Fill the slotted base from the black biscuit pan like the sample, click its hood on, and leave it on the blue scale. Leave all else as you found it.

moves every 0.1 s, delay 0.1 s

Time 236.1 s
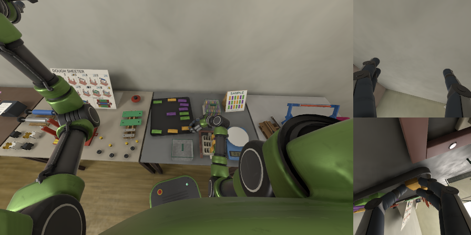C557 R529687352426567495486478403019t500481644i512520647m488515645e553654253 L378511376461472587478595521126t500575645i512426647m488426647e410594309 E486557

R501482497500500490500t500504499m500501501
R502478494499500482500t500501500i500494498m500503501
R505476489498500475500i500495498
R509474484498500470500
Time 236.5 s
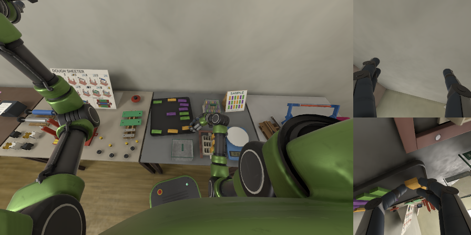C557 R527685349435576495483479404021t500481645i512520647m488516645e551658250 L376514375461472588478595521126t500575645i512426647m488426647e408598308 E486557

R513474478498500466500t500503499
R516474473498500464500t500504499i500494499m500499500
R519475469498500463500t500505499
R522477467498500462500t500506498i500493498m500498499
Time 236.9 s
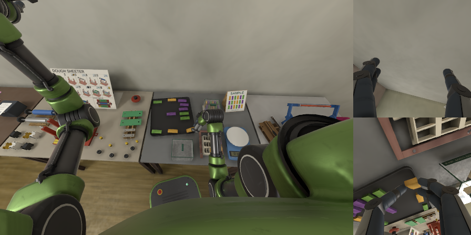C557 R532677342469595493476486404021t500480645i512520647m488517645e552658250 L376514375461472588478595521126t500575645i512426647m488426647e408598308 E486557

R523479465498500462500t500506498i500492497
R524482465498500462500
R524486466498500462500i500491497m500499500
R524490468497500462500
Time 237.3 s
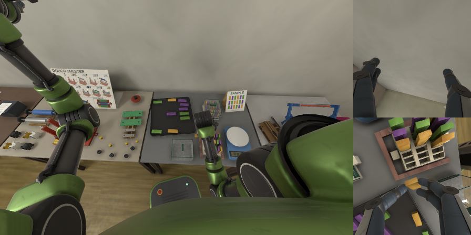C557 R543667333512599492472495404019t500481645i512520647m488515645e556654250 L378511376461472587478595521126t500575645i512426647m488426647e410594309 E486557

R523494472497500463500
R521498477497500466500
R518502483498500470500
R514504489499500476500t500504499i500492498
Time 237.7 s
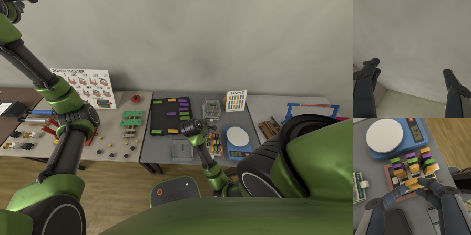C557 R551665324550586489472504404019t500481645i512520647m488515645e561653247 L378511376461472587478595521126t500575645i512426647m488426647e410594309 E486557

R511505493499500483500t500502500i500494499m500502501
R508504495499500489500t500501500m500503501
R505503497
Ri500495498
